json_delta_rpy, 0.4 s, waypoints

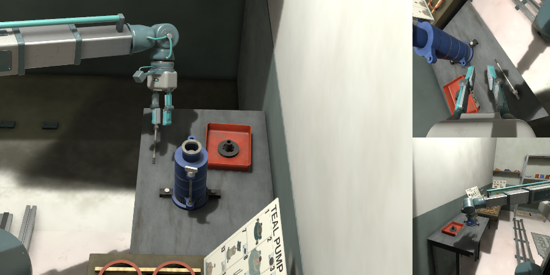R 672 150 103, 0 -64 -77, -81 45 -38, 26. Base. Camera 745 -977 1252, 3 68 -73, 100 0 4

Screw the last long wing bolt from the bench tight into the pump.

{"arm": {"position": {"x": -18.1, "y": 94.2, "z": -49.8}, "rotation": {"roll": -13.0, "pitch": 22.2, "yaw": 16.5}}}
